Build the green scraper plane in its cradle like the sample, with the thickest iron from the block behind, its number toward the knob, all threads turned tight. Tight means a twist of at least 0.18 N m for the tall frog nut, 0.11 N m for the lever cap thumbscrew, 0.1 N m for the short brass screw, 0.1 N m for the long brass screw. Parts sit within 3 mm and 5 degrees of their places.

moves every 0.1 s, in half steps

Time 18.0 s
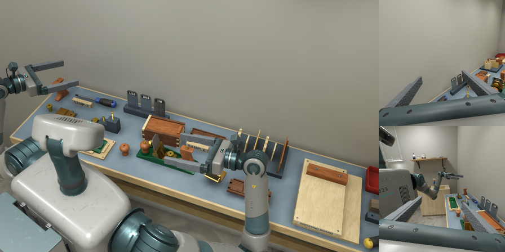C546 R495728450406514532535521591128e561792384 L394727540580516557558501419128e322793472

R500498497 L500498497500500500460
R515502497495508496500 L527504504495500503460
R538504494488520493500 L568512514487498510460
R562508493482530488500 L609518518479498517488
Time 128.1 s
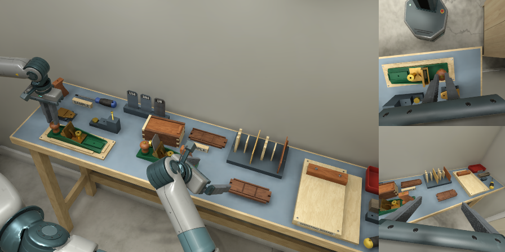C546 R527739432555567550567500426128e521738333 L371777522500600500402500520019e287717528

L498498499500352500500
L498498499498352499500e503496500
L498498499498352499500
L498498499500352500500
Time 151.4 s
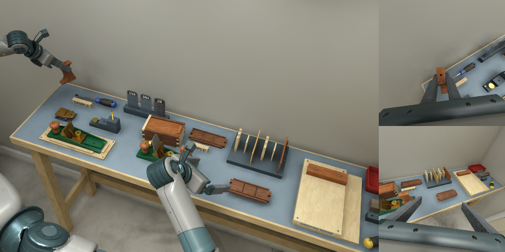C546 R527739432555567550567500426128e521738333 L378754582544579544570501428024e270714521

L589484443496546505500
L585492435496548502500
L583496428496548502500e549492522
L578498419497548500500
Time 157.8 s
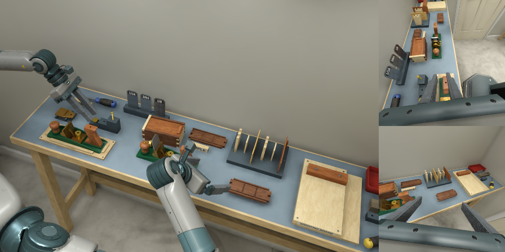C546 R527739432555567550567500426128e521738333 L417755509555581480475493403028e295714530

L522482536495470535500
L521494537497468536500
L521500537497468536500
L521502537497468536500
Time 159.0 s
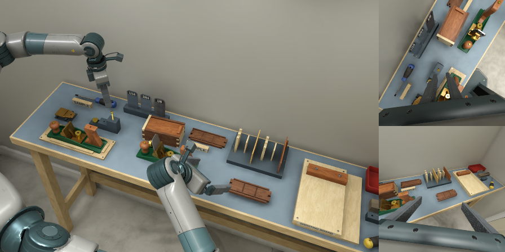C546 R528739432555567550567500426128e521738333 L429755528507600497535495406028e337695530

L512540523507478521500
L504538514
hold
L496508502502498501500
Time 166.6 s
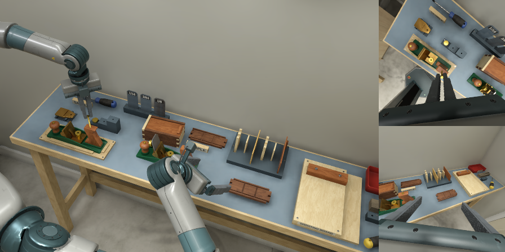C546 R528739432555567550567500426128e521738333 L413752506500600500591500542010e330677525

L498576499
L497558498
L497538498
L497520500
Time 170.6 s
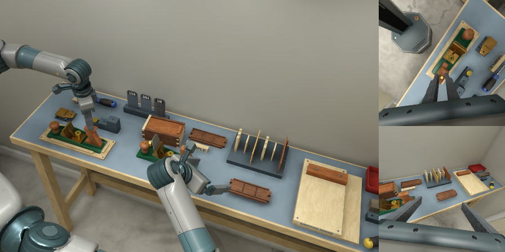C546 R528739432555567550567500426128e521738333 L413766506500600500453500588019e332704532

L498496499500358500500
L498496499500354500500
L497498500498352499500e500484497
L497498500498352499500
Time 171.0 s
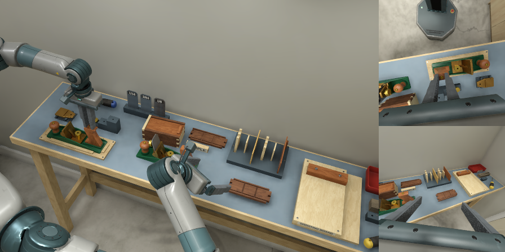C546 R528739432555567550567500426128e521738333 L413766506500600500407500537019e332701532

L497498500498354499500
L498498499500354500500e500482497
L498498499500354500500
L498498499500352500500e501478496
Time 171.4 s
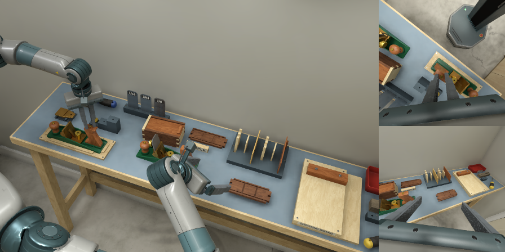C546 R527739432555567550567500426128e521738333 L413766506500600500410500456019e332698531

L498500499500352500500
L497498500500352500500
L497498500500352500500e498480496
L497498500500352500500
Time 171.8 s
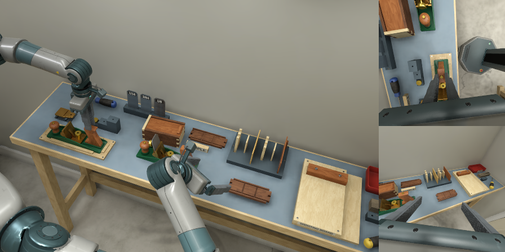C546 R528739432555567550567500426128e521738333 L413766506500600500482500402019e332695530

L496498499500352500500e499476494
L497498498500354500500
L496498499501354498500e501474493
L497498500501354498500
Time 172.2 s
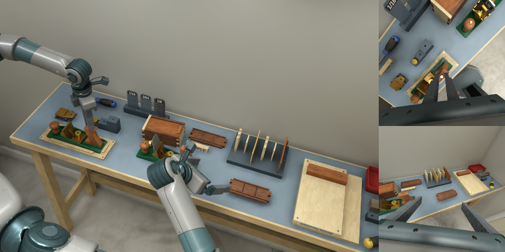C546 R528739432555567550567500426128e521738333 L413766506500600500552500414019e331691529

L497500500500352500500
L498498499500352500500e505472491
L498498499500352500500
L498498499500352500500
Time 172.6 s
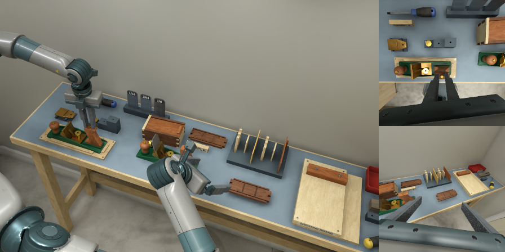C546 R527739432555567550567500426128e521738333 L413766506500600500598500480019e332686528

L497498500500368500481
L496498499500444500500e502490497
L496498499500534500500
L496498499500604500500
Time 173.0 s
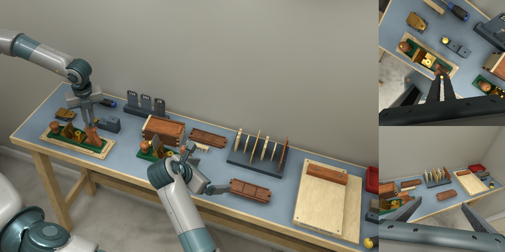C546 R528739432555567550567500426128e521738333 L413766506500600500593500538010e332684527

L496498499500634500500e501528508
L496500499500644500500
L496500499500646500500
L496500499500648500500e501528508
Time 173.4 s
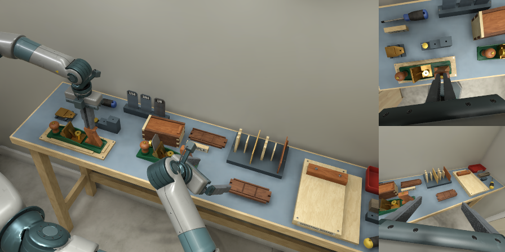C546 R528739432555567550567500426128e521738333 L413766506500600500591500458010e332688529

L497500500500648500500
L497500500500648500500
L497500500500648500500e502526507
L497500500500646500500
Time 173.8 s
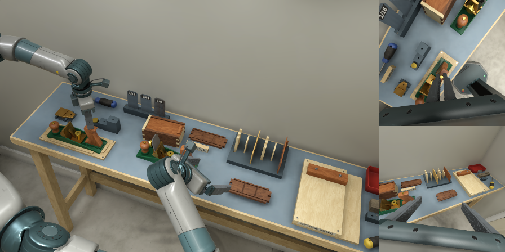C546 R527739432555567550567500426128e521738333 L413766506500600500529500404010e332692530

L496500499500646500500
L496500499500646500500e501524506
L497500498500648500500
L497500498500648500500
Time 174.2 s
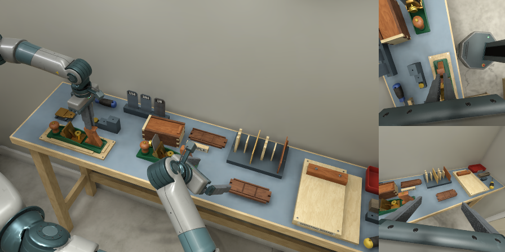C546 R528739432555567550567500426128e521738333 L413766506500600500459500409010e331696531

L497500498500648500500e501524506
L497500498500648500500
L497500498500648500500
L497500498500648500500e502522504
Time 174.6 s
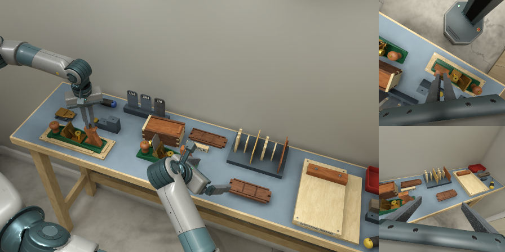C546 R528739432555567550567500426128e521738333 L413766506500600500402500479010e332700531

L497500498500648500500
L497500498500648500500
L497500498500648500500e503518502
L496500499500646500500
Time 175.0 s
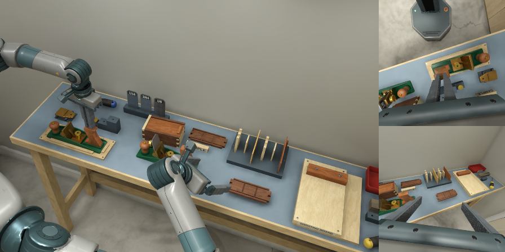C546 R528739432555567550567500426128e521738333 L413766506501600500419500558010e332703532

L496500499500640500500
L494500498500602500500
hold
hold
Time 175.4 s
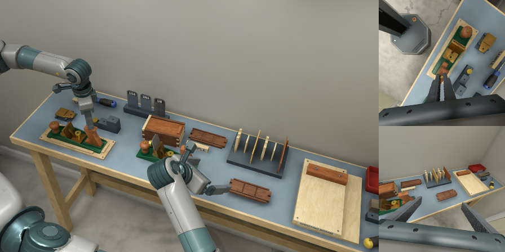C546 R528739432555567550567500426128e521738333 L413766506501600500468500595010e332705532

hold
hold
hold
L496498499500500500500
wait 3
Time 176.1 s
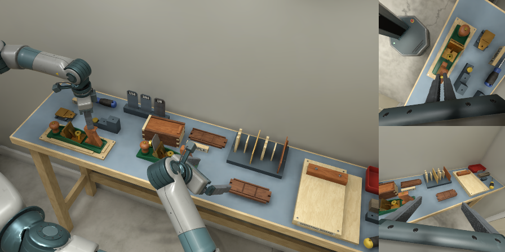C546 R528739432555567550567500426128e521738333 L413766506501600500471500596010e332705532

L496498499499452502510
L494498498499406502509
L496498499499370502500
L496498499500358500500e502482497
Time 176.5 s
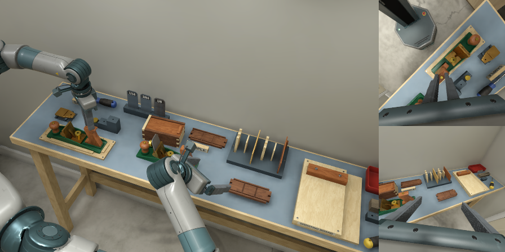C546 R527739432555567550567500426128e521738333 L413766506500600500437500578019e332705532

L498498499500354500500
L498498499500352500500
L498498499500352500500e500480497
L497498500500352500500
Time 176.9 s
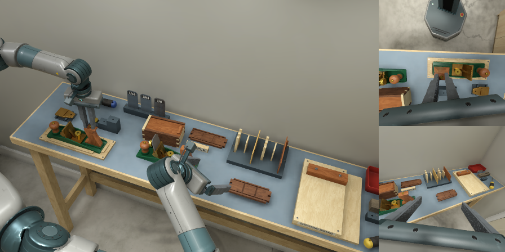C546 R527739432555567550567500426128e521738333 L413766506500600500400500506019e332701532

L497498500500354500500
L496498499498354499500e501482496
L497498500498352499500
L496498499498352499500
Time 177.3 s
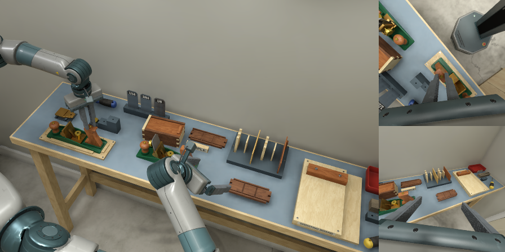C546 R528739432555567550567500426128e521738333 L413766506500600500428500431019e331698531

L498498499500352500500e501480496
L498498499500354500500
L498498499500352500500
L498498499500352500500e501478496
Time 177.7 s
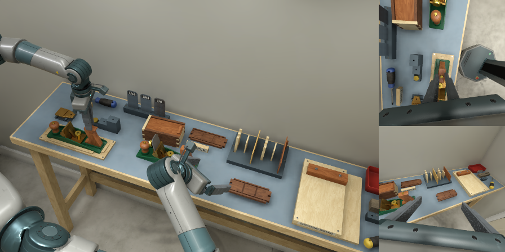C546 R528739432555567550567500426128e521738333 L413766506500600500502500400019e331695530

L496498499500352500500
L496498499500354500500
L496500499500354500500e501476493
L497498500500352500500
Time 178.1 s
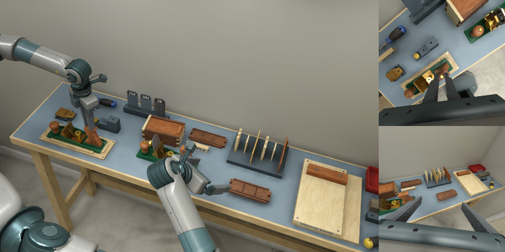C546 R527739432555567550567500426128e521738333 L413766506500600500575500434019e331691529

L497498500500352500500
L497498500500352500500
L498498499500352500500e505472491
L498498499500368500481
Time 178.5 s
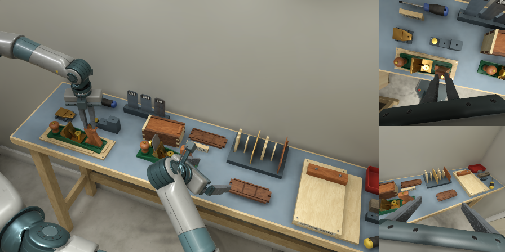C546 R528739432555567550567500426128e521738333 L413766506500600500600500501019e331687528

L498498499500446500500
L496500499500534500500
L496500499500604500500
L496500499500634500500e501526508
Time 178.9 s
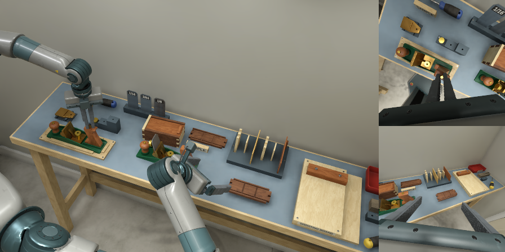C546 R528739432555567550567500426128e521738333 L413766506500600500597500525010e331686528

L496500499500644500500
L496500499500648500500
L496500499500648500500
L496500499500648500500e502526507
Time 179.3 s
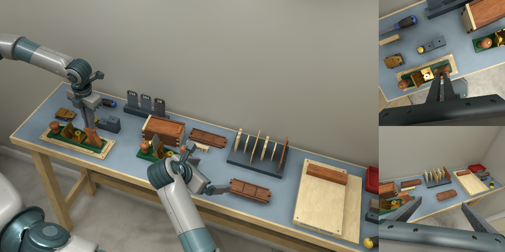C546 R528739432555567550567500426128e521738333 L413766506500600500580500440010e331691529

L496500499500646500500
L496500499500646500500
L496500499500646500500
L496500499500648500500e501522506
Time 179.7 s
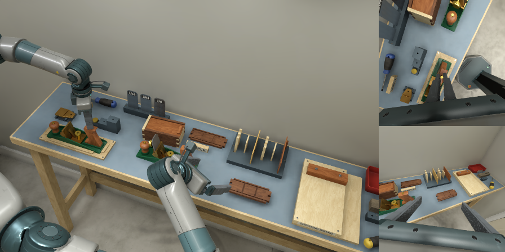C546 R528739432555567550567500426128e521738333 L413766506500600500510500400010e331695530

L496500499500648500500
L496500499500648500500
L496500499500648500500
L496500499500648500500e502520504
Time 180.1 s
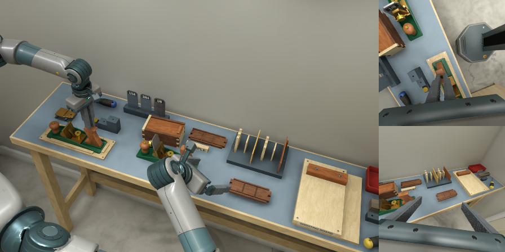C546 R528739432555567550567500426128e521738333 L413766506500600500441500419010e332698531

L496500499500648500500
L496500499500646500500
L496500499500646500500
L496500499500646500500e502522504
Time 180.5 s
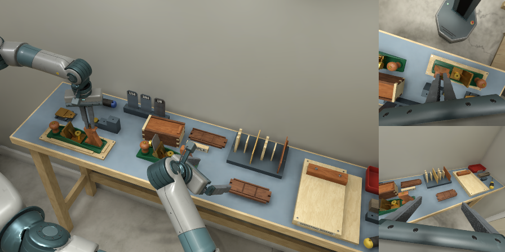C546 R528739432555567550567500426128e521738333 L413766506500600500401500489010e332701532

L496500499500648500500
L496500499500648500500
L496500499500648500500e503518502
L496500499500640500500
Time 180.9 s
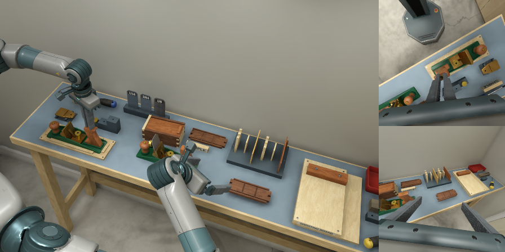C546 R528739432555567550567500426128e521738333 L413766506500600500432500573010e332704532

L496500499500602500500
hold
L496500499500522500500
hold
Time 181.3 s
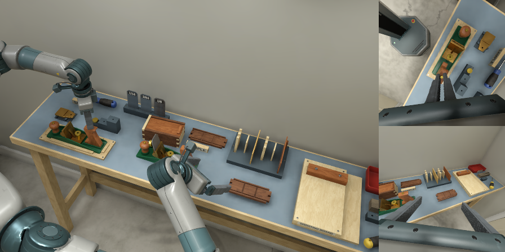C546 R528739432555567550567500426128e521738333 L413766506500600500469500595010e332706532

hold
hold
L496500499500454500510
L496500499500406500509e498488499
